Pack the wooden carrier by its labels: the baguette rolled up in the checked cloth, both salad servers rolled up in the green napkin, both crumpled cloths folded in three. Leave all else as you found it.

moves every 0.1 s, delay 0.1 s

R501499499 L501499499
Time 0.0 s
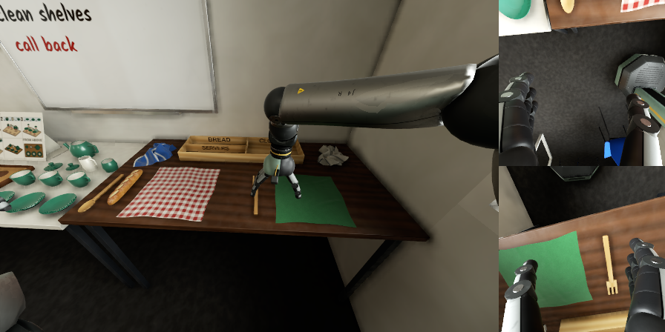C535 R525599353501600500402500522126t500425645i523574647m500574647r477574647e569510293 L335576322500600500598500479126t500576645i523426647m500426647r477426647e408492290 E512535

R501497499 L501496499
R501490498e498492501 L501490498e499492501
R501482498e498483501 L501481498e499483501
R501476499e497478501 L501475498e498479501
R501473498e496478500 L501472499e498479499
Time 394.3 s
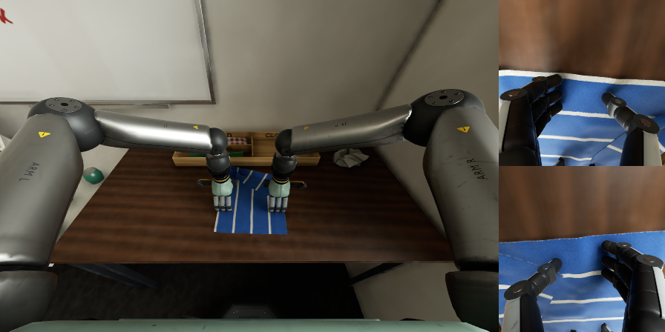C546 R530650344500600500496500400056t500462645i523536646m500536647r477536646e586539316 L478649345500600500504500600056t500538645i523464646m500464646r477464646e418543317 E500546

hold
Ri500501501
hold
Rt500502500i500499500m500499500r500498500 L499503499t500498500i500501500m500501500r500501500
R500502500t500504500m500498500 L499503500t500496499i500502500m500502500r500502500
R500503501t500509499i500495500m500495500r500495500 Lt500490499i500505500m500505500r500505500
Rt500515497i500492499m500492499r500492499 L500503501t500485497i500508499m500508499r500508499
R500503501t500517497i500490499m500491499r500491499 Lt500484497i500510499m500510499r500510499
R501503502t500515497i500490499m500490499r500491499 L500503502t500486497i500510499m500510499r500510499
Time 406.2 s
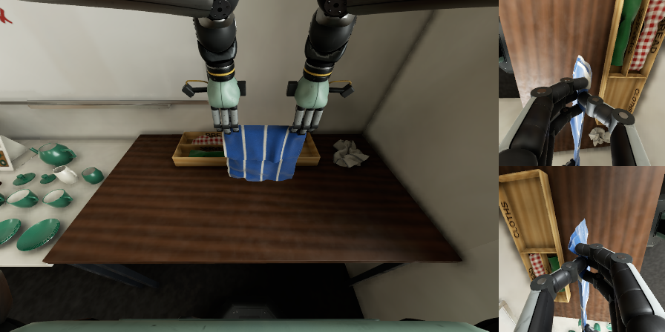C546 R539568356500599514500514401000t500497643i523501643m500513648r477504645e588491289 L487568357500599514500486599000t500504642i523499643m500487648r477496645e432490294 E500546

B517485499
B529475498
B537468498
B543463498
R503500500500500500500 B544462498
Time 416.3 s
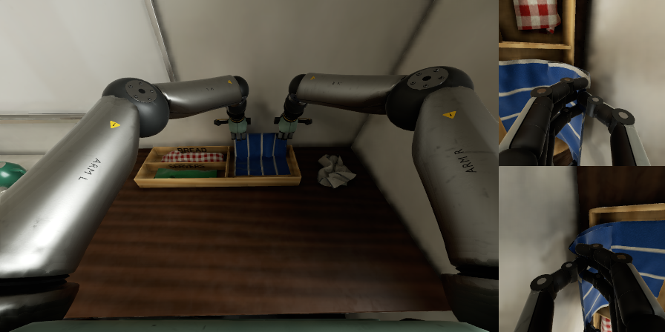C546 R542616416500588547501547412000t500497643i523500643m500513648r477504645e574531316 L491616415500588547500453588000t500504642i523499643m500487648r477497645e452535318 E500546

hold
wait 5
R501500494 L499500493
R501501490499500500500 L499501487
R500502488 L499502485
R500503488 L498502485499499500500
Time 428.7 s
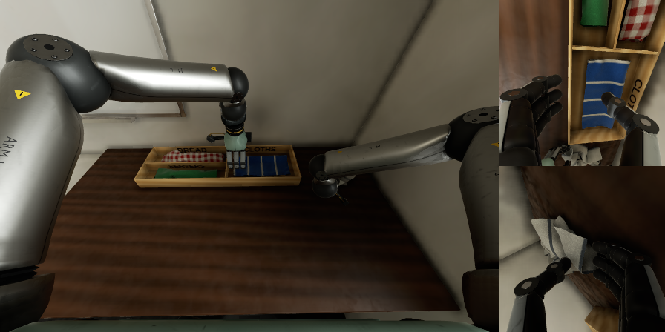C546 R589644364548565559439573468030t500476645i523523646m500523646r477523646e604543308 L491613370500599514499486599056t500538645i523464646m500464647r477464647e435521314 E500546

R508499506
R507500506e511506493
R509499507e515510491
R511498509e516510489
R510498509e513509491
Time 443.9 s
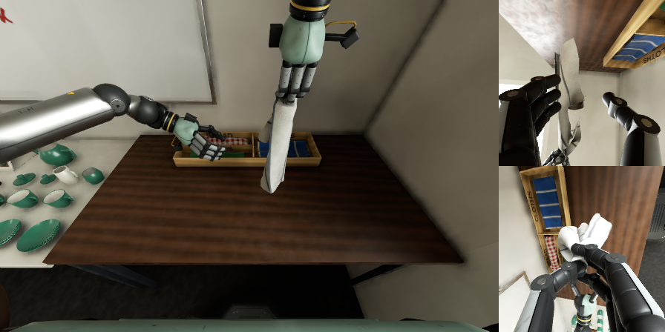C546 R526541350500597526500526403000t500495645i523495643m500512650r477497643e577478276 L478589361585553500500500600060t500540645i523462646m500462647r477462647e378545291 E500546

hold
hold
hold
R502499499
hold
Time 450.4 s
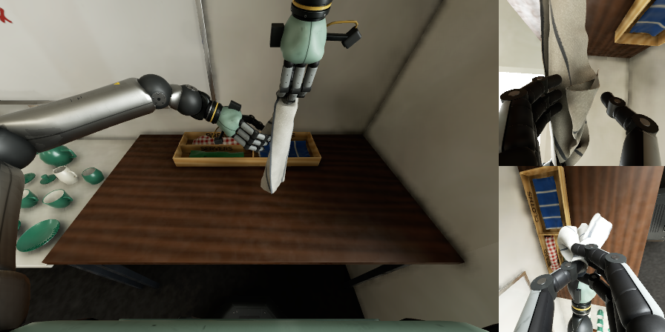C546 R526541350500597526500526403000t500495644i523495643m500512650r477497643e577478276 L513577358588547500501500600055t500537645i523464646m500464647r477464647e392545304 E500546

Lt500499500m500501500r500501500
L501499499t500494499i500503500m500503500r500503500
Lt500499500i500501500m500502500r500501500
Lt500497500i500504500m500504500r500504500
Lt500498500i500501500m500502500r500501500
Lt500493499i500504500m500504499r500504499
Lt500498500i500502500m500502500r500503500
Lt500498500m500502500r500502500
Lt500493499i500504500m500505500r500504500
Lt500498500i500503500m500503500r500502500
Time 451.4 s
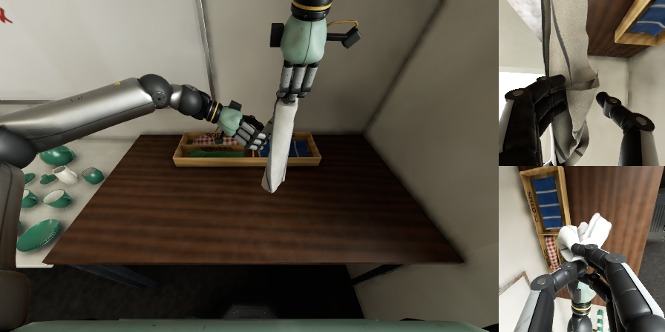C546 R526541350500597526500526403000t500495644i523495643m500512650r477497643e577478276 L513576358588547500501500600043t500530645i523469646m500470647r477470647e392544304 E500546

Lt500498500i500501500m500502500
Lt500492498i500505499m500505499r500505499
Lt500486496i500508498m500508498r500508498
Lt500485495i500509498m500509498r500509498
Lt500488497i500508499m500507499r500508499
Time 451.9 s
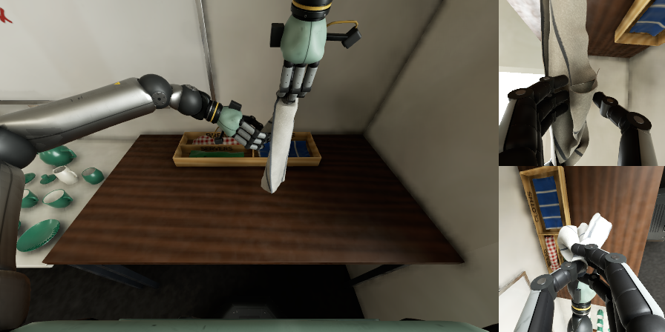C546 R526541350500597526500526403000t500495644i523495643m500512650r477497643e577478276 L513576358588547500501500600024t500520642i523476645m500477645r477476645e392544304 E500546

Lt500491498i500506499m500506499r500507499
Lt500494499i500505500m500505500r500506500
Lt500495499i500505499m500505499r500505499
Lt500495500i500505500m500505500r500505500
Lt500496500i500504500
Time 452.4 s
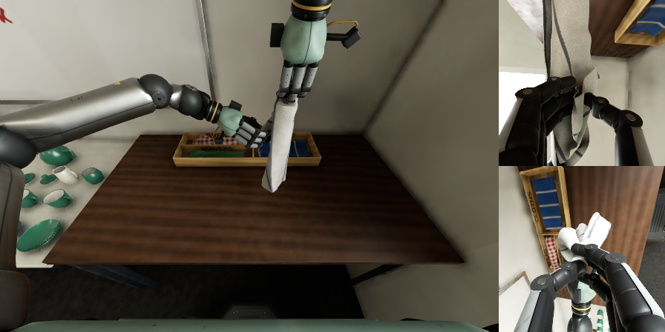C546 R526541350500597526500526403000t500495644i523495643m500512650r477497643e577478276 L513576358588547500501500600006t500509640i523484644m500485645r477485644e392544304 E500546

Lt500496500i500504500m500504500r500504500
Lt500496499i500504499m500504499r500504499
Lt500495499i500504500m500505499r500504500
Lm500506499
Lt500495498i500503500r500503500
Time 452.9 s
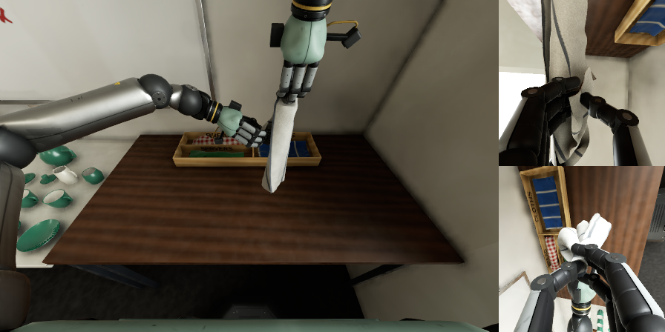C546 R526541350500597526500526403000t500495644i523495643m500512650r477497643e577478276 L513576358588547500501500600000t500506640i523489644m500488645r477490644e392544304 E500546

Lt500494497m500507498r500503499
Lt500493497i500503499m500508498r500503499
hold
hold
Lr500502500
Lt500493497i500501500m500509497
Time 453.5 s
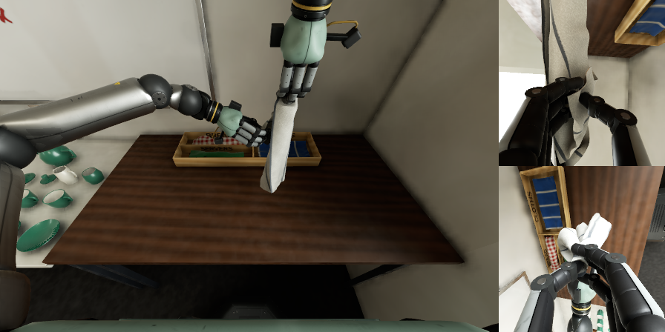C546 R526541350500597526500526403000t500495644i523495643m500512650r477497643e577478276 L513576358588547500501500600000t500505641i523493643m500487646r477494644e392544304 E500546

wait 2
Lt500493497i500501500m500510497
Lr500502500
Li500501500
Lt500492496i500501500
R501499498499500500500 L496498498500500502500m500511496
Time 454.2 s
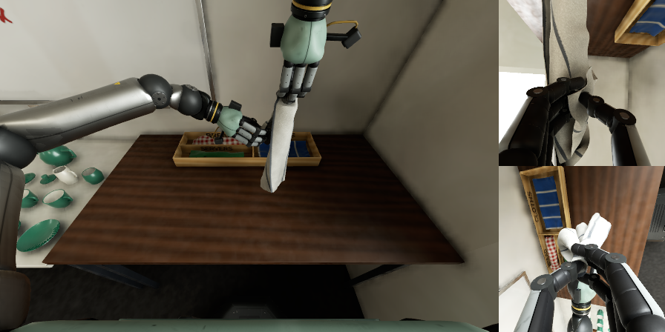C546 R526541350500597526500526403000t500495644i523495643m500512650r477497643e577478276 L513576358588547500501500600000t500504641i523495643m500487647r477496644e392544304 E500546

R501499496498500500500 L489496496500500506500i500501500e499484497
R501500494497500500500e494497499 L484495494500500510500
R501500493496500500500e492497497 L484494493500500511500
R502500493496500500500e492498497 L484494492500500511500
R502500493496500500500e493497498 L485493492500500511500r500502499
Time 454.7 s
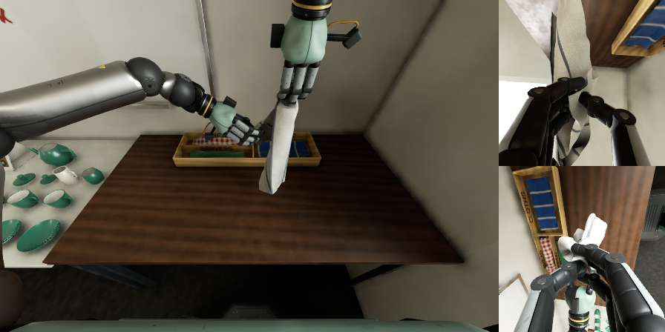C546 R526541348500598521500521402000t500495644i523495643m500512650r477497643e576478275 L506575356581559500501500600000t500504641i523496643m500487647r477496644e391537302 E500546

R502500493496500500500e494498499 L485493491500500511500
R502500492496500500500e495499500 L486493490500500511500
R502500491496500500500 L487492490500500511500
R502500491496500500500 L487492489500500511500
R502500491496500500500 L488493489500500511500
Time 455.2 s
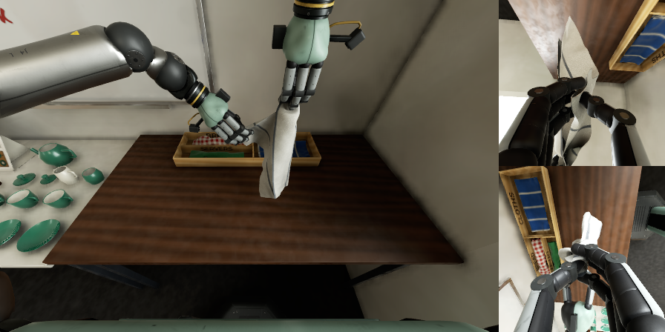C546 R527542345500599513500513401000t500495644i523495643m500512650r477497643e574476273 L498572352568573500500500600000t500504641i523496643m500487647r477495644e391526299 E500546

R502500491497500500500 L489492489500500511500
R502500491496500500500 L489491488499501511500
R502500490495500500500 L489491487498501511500
R502500489495500500500 L490491487497501512500
R502500489495500500500e494498497 L491490486497501512500
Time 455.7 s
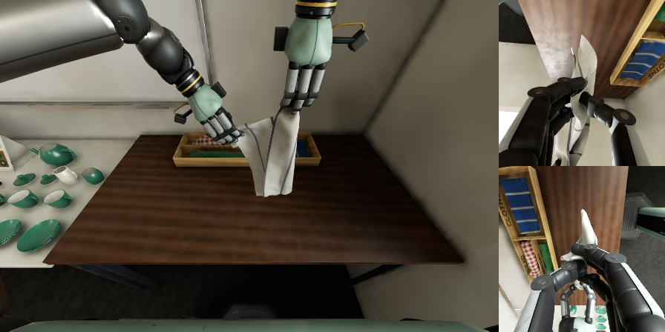C546 R527542340500600506500506400000t500495644i523495643m500513650r477497643e573476273 L491568346552585498501501600000t500504641i523496643m500487647r477496644e395516297 E500546

R502500488495500500500e492497495 L492489484497501512500
R501500487495500500500e493497495 L492489482497501512500e519474494
R501500486495500500500e494497497 L493488482497501512500e520470490
R502500486495500500500 L493488481497501512500e522468487
R502501486495500500500 L493487480497501512500e524468485
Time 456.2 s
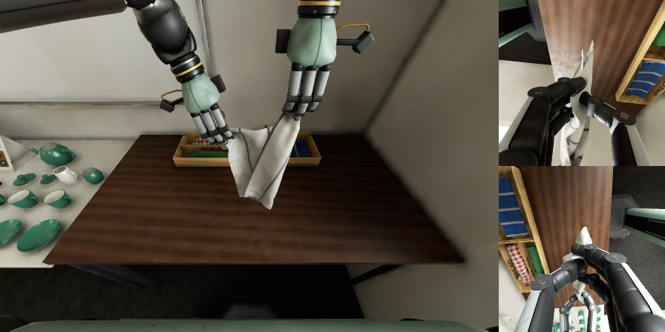C546 R528543334500600496500496400000t500496644i523495643m500513650r477497643e571474270 L485563338532594493502507600000t500504641i523496643m500487647r477496644e403503293 E500546

R502501486495500500500 L494487480497501512500e525469483
R502500485495500500500 L494487479496501512500e527470482
R501500485495500500500 L494487478496501512500e529471480
R501500487496500500500e495498496 L496489482498501509500e524478483
Re496498497 Le513489491
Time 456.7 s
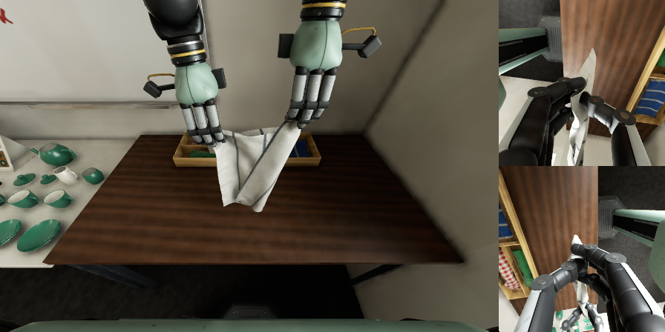C546 R528543327500599487500487401000t500496644i523495643m500513650r477497643e570474269 L481556327511599487501513599000t500504641i523496643m500487647r477496644e416486283 E500546

L499499497499500501500
hold
hold
hold
hold
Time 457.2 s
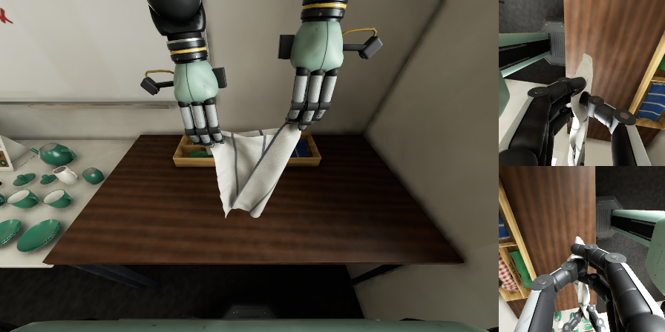C546 R528543326500599486500486401000t500496644i523495643m500513650r477497643e570473268 L481556326509599486501514599000t500504641i523496643m500487647r477496644e419483281 E500546

R500499497
L499500498
L499500499
hold
hold
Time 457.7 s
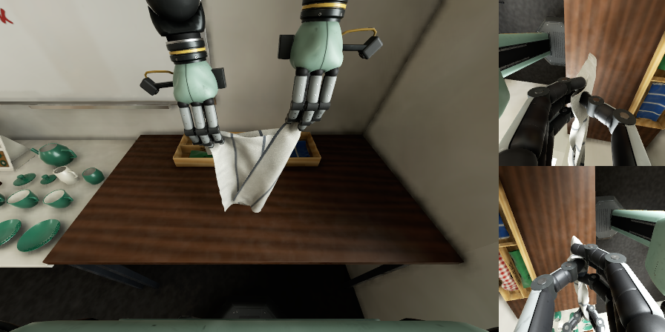C546 R528543326500599486500486401000t500496644i523495643m500513650r477497643e570473268 L481556326509599486501514599000t500504641i523496643m500487647r477496644e418483281 E500546

R501500498
hold
hold
hold
hold
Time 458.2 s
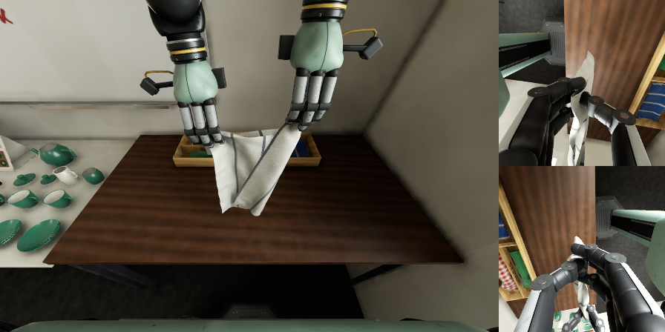C546 R528543326500599486500486401000t500496644i523495643m500513650r477497643e570473268 L481556326509599486501514599000t500504641i523496643m500487647r477496644e418483281 E500546

hold
hold
hold
hold
hold
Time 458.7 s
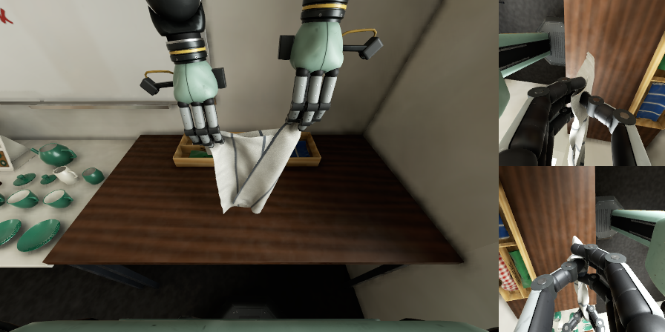C546 R528543326500599486500486401000t500496644i523495643m500513650r477497643e570473268 L481556326509599486501514599000t500504641i523496643m500487647r477496644e418483281 E500546

hold
hold
hold
hold
hold
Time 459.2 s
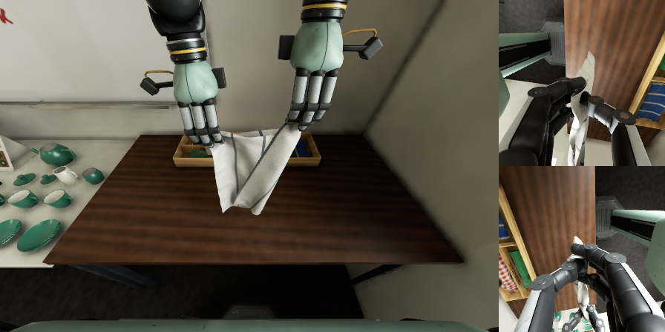C546 R528543326500599486500486401000t500496644i523495643m500513650r477497643e570473268 L481556326509599486501514599000t500504641i523496643m500487647r477496644e418483281 E500546

hold
hold
hold
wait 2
R501499498500492501500 L500499498
R501500498500484502500 Le503497497
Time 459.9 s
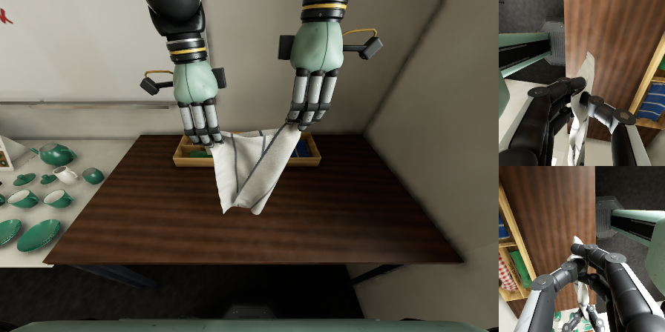C546 R528543326500599486500486401000t500496644i523495643m500513650r477497643e570473268 L481556326509599486501514599000t500504641i523496643m500487647r477496644e418483281 E500546

R501500497500481503500 L500500497
R502500497500481503500 L500500497500500501500e504496496
R502499497500481503500 L500500497
R501500497500481503500e502501502
R501500497500481504500 L500500497
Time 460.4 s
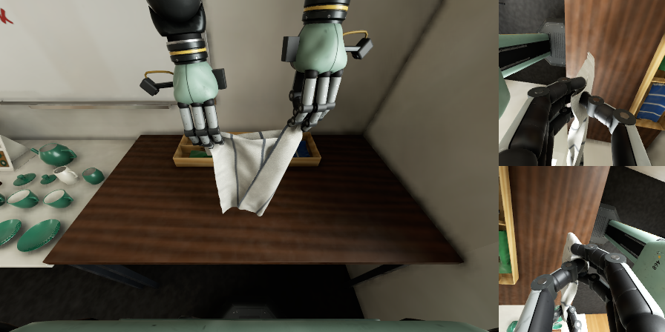C546 R529544325500599486536487408000t500496644i523495643m500513650r477497643e570472266 L480556325508599486501514599000t500504641i523496643m500487647r477496644e419482279 E500546

R501500498500481503500
R502500498500480503500e500501501 L500500498
R501500497500481503500 L499499497
R501500497500481503500 L500499497499500500500
R501500497500481503500e501501501 L500500497
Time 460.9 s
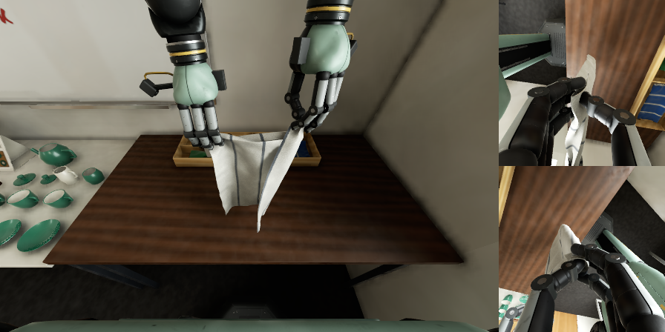C546 R529544324499599485564489424000t500496644i523495643m500513650r477497643e572472265 L480556325508599486501514599000t500504641i523496643m500487647r477496644e419482279 E500546

R501500497500481503500 L500500498500500501500
R502500498500482503500e501501502 L500500498
R502500497500481503500e502502504
R501500497500481503500 L499500497
R501500497500481503500 L499500497499500500500
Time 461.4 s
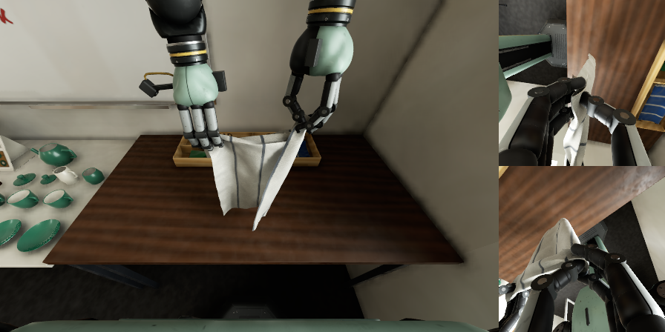C546 R530544324499599485587494451000t500496644i523495643m500513650r477497643e573473266 L480556324507599485501515599000t500504641i523496643m500487647r477495644e419482279 E500546

R502500497500481503500e500501502
R502500497500481503500
R502500498500482503500 L500500498500500501500
R502500497500481503500e499500501 L500500497
R501500497500481503500e501502505
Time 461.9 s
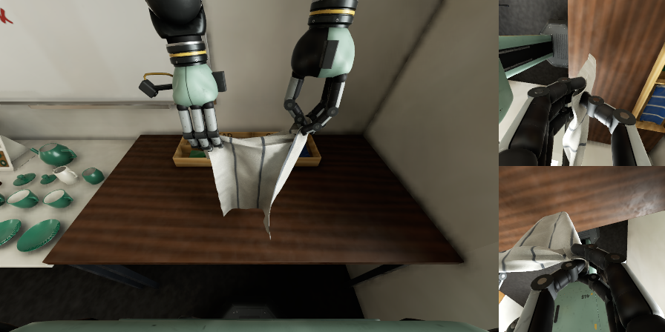C546 R530545323498599484599499485000t500496644i523495643m500513650r477497643e574472265 L480556323507598484501516599000t500504641i523496643m500487647r477495645e419482279 E500546

R501500498500481503500 L499500498
R501500498500481503500 L499500498
R501500497500481503500e499500501 L499500497
R502500497500481503500
R502500497500481503500 L500500497
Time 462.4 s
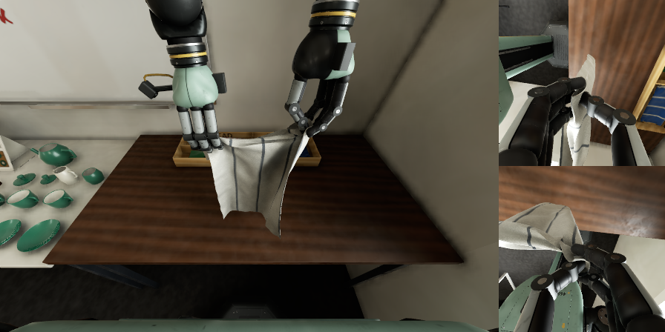C546 R531545322498599484598505521000t500496644i523495643m500513650r477497643e574473265 L480557323507598484501516599000t500504641i523496643m500487647r477495645e419482279 E500546

R502500497500481503500e498499499 L500500497499500501500
R501500497500481503500e500501503
R501500498500481503500 L499499498
R502500498500481503500 L499500498
R501500497500482503500 L499500497
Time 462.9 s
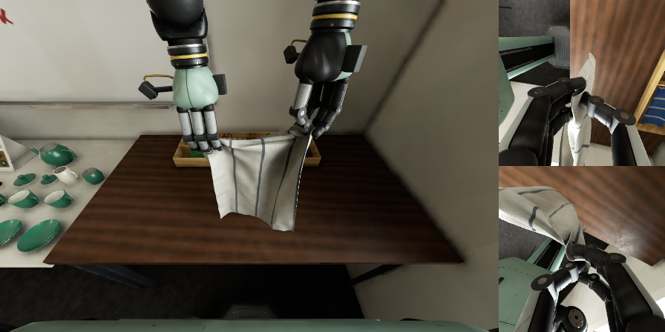C546 R531546322499599483583511554000t500497643i523495643m500513650r477497643e574472264 L480557322506598483501517599000t500504641i523496643m500487647r477495645e419482279 E500546

R501500497501482503500
R502500497501481503500e497499498 L500499497
R502500497500481503500 L500500497
R501500498500483502500
R501499498500489501500
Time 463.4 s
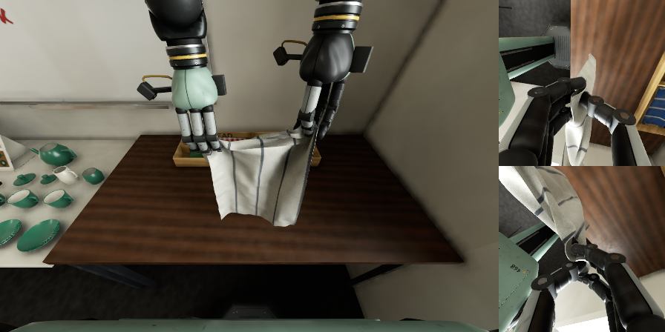C546 R532546321499598483558515580000t500497643i523495643m500514650r477497643e574471262 L480557321506598483501517599000t500504641i523496643m500487647r477495645e419482278 E500546

R500499498
hold
hold
hold
hold
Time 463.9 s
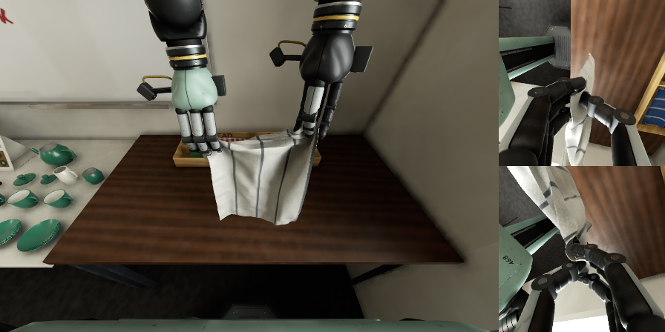C546 R532546321500598483550515585000t500497643i523495643m500514650r477497643e573471261 L480557321506598483501517599000t500504641i523496643m500487647r477495645e419482278 E500546

hold
hold
hold
hold
hold
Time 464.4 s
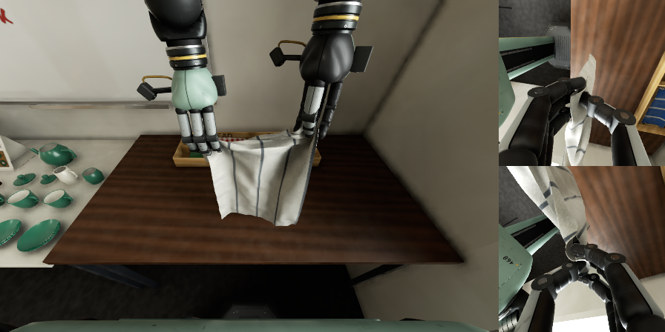C546 R532546321500598483550515585000t500497643i523495643m500514650r477497643e573471261 L480557321506598483501517599000t500504641i523496643m500487647r477495645e419482278 E500546

hold
hold
hold
hold
hold
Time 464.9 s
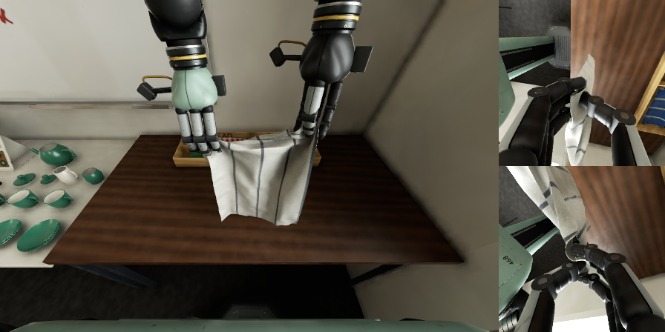C546 R532546321500598483550515585000t500497643i523495643m500514650r477497643e573471261 L480557321506598483501517599000t500504641i523496643m500487647r477495645e419482278 E500546

hold
hold
hold
hold
hold
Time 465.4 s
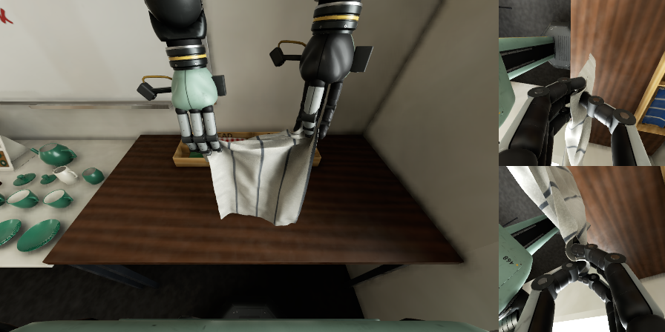C546 R532546321500598483550515585000t500497643i523495643m500514650r477497643e573471261 L480557321506598483501517599000t500504641i523496643m500487647r477495645e419482278 E500546

hold
hold
hold
hold
hold
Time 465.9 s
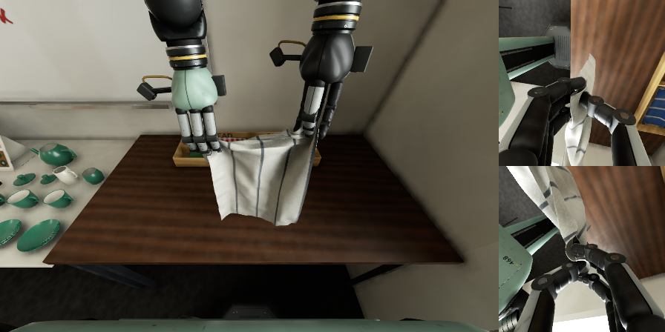C546 R532546321500598483550515585000t500497643i523495643m500514650r477497643e573471261 L480557321506598483501517599000t500504641i523496643m500487647r477495645e419482278 E500546

hold
R501506488499501500500 L500505488498500501500
R502513477497501500500 L499512477497500501500
R503515473497501500500e525508508 L499514473496500500500
R502513475497502499500e524510512 L500513474496500499500
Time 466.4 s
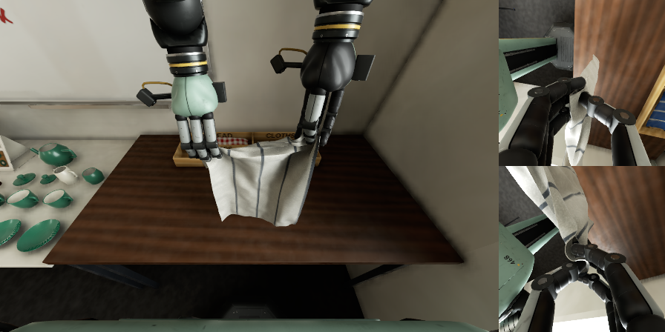C546 R532550315500598480551517584000t500497643i523495643m500514650r477497643e581473262 L480560315505598480501520598000t500504641i523496643m500487647r477495645e414484279 E500546

R501512477496502499500 L500512477496500500500
R501512479496501499500e518510511 L499512479496500500500
R501512480496501500500e519512513 L499512480496500500500
R502510481496502500500e516511511 L499510481497500500500
R502509483496502499500 L499509482497500500500
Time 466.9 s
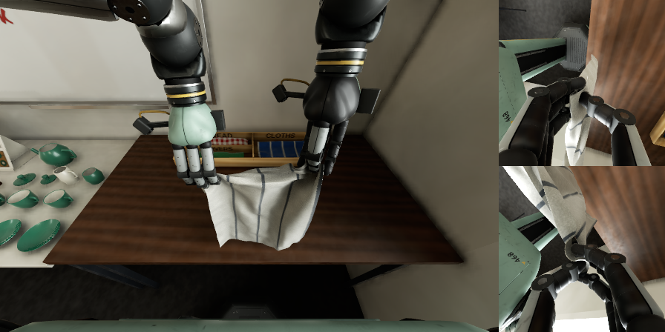C546 R533556304500597474553522582000t500497643i523494643m500514650r477497643e590478267 L480566305505596474501526597000t500504641i523496643m500487647r477495645e409488281 E500546

R501508484497502499500 L499508483496500500500
R501507486497501499500 L499507486496500500500
R501506488496501500500 L499506488496500500500
R501505490496502500500 L499505490496500500500
R501504493496502499500 L499504492496500500500
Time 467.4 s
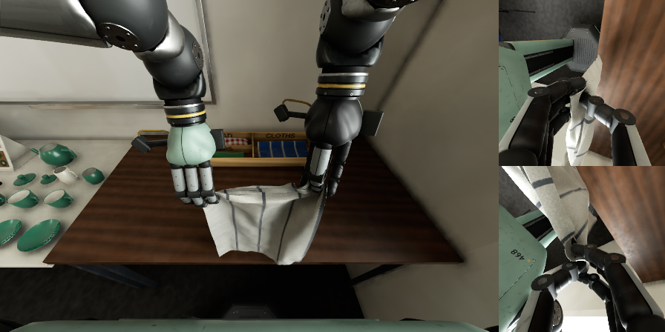C546 R533560297500595468555526579000t500497643i523494643m500514650r477497643e595481270 L479571297505595468501532595000t500504641i523496643m500487647r477494645e406491284 E500546

R501503495496501499500 L499503494496500500500
R500501496497501499500 L499502496496500500500
R500500497498501500500
R501500498
hold
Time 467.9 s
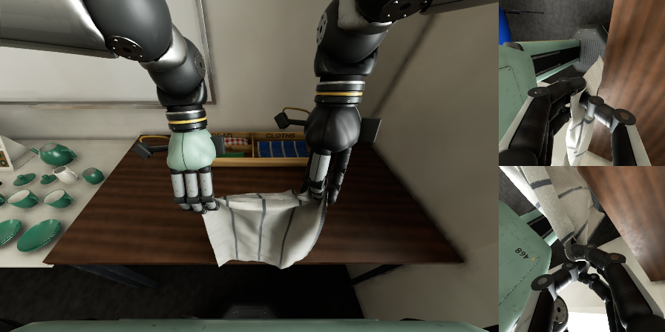C546 R533562295499593463557531576000t500497643i523494643m500514650r477497643e596483272 L479572295505593462501538593000t500504641i523496643m500487647r477494645e406493285 E500546

hold
hold
hold
hold
hold
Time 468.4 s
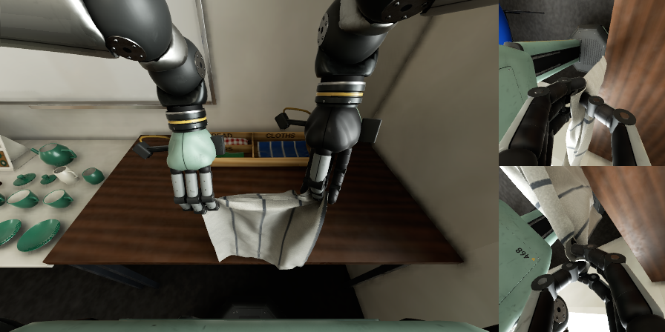C546 R533562294499593463557531576000t500497643i523494643m500514650r477497643e596483272 L479572295505593462501538593000t500504641i523496643m500487647r477494645e405493286 E500546

R501501507 L499502507
R501504515 L499504515e509497503
R500506519 L499506519500500500500e511497504
R500507520 L499507520
R501508519 L499508519
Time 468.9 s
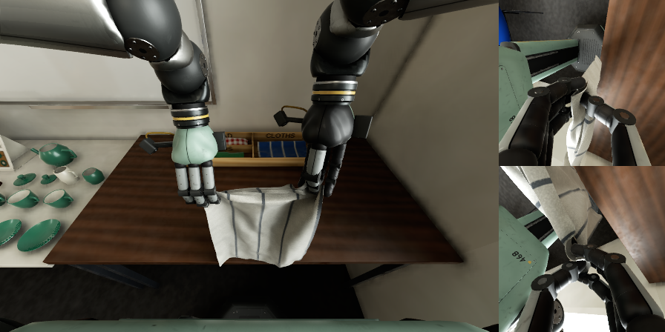C546 R533564300499593463557531576000t500497643i523494643m500514650r477497643e593482274 L479574300505592462502538593000t500504641i523496643m500487647r477494645e408492287 E500546

R501508518 L499509518
R500509518 L499510518
R500511518501501499500 L499511518
R501513519502501499500 L499513518501500500500
R501514519 L499515518
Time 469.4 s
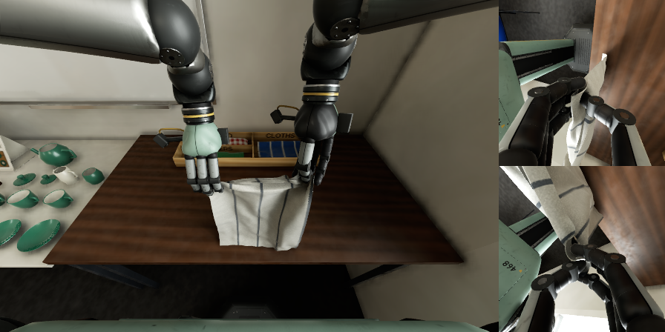C546 R533569310499593463558531575000t500497643i523494643m500514650r477497643e587483280 L479579311505592462502538593000t500504641i523496643m500487647r477494645e414494291 E500546

R501516519502501500500 L499517518
R501517519 L499518518
R501519519 L500519518501500500500
R501520519502501499500 L499520518502500500500
R501520519 L499521518
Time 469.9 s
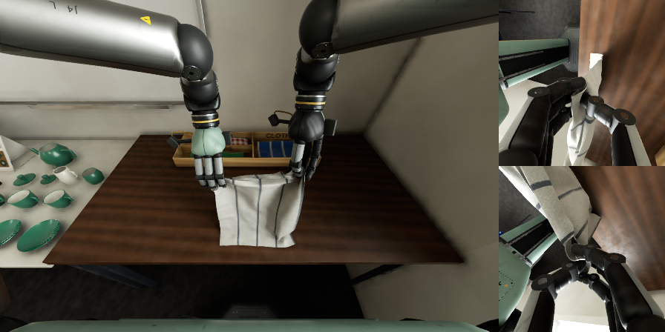C546 R533578321499593464559529575000t500497643i523494643m500514650r477497643e583487287 L480588321505593463502537593000t500504641i523496643m500487647r477494645e419498297 E500546

R500520518 L499521518
R501522518502501500500 L499522518e513510512
R501522519 L499522518501499500500
R501522519502501499500 L499523518
R501522519 L499522518
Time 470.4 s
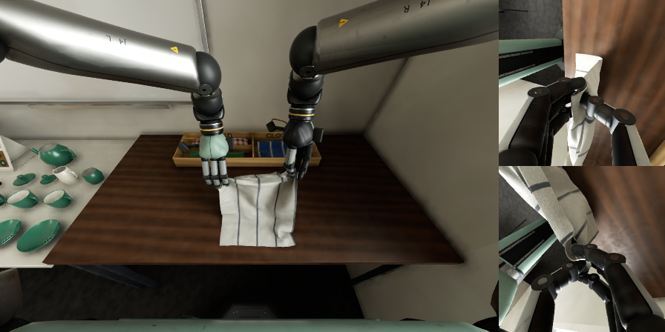C546 R533589331499594466560528575000t500497643i523494643m500514650r477497643e579494295 L480599330505593464502536593000t500504641i523496643m500487647r477494645e424503303 E500546

R500521519 L499522517501500501500
R501522519502501500500 L499522517502500501500
R502521518 L499521516
R501519518502501499500 L499519516e508520512
R500520519504501499500 L499519516502500500500e508522513
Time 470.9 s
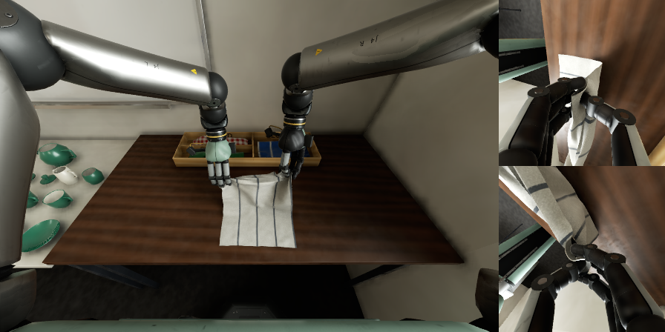C546 R533601341499595468561526575000t500497643i523494643m500514650r477497643e574501302 L480611340505594465501535594000t500504641i523496643m500487647r477494645e430510309 E500546

R500520519505501500500 L498520516503500501500e508522512
R501519519506501500500 L499520516503500501500e510522511
R502520519506501499500 L499520516503500501500e512521510
R501519518506501499500 L499520515503500502500e512520509
R501520518506501500500 L498521515503500502500e512522509
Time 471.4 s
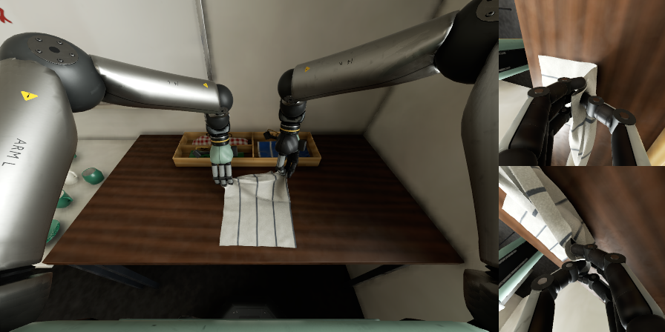C546 R533612351499597475563520575000t500497643i523494643m500514650r477497643e571508307 L480622349504595468501532595000t500504641i523496643m500487647r477494645e434521314 E500546

R501520519506501500500 L499520515503500501500e513521508
R502520519506501499500 L499519515503500501500
R501519518506501499500 L498518514503500501500
R501519517506501500500 L498517513503500502500
R501518517506500500500 L498516513503500502500e513521505
